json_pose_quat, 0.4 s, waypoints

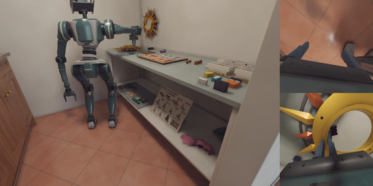R 490 -467 872, 1 1 -100, 35 94 1, 13. L 96 375 295, -1 1 -100, 0 -100 -1, 110. Base. Camera -1469 -389 1084, 90 -6 -43, -8 -100 -3
{"right": {"position": [0.490, -0.467, 0.872], "rotation": [0.002, 0.178, 0.984, 0.006], "gripper": 0.013}, "left": {"position": [0.096, 0.375, 0.295], "rotation": [0.006, -1.000, -0.001, 0.004], "gripper": 0.110}, "base": [0.000, 0.000, 0.000]}

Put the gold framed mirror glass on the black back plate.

{"right": {"position": [0.489, -0.467, 0.867], "rotation": [0.003, 0.178, 0.984, 0.011], "gripper": 0.000}, "left": {"position": [0.095, 0.375, 0.295], "rotation": [0.005, -1.000, -0.001, 0.003]}}
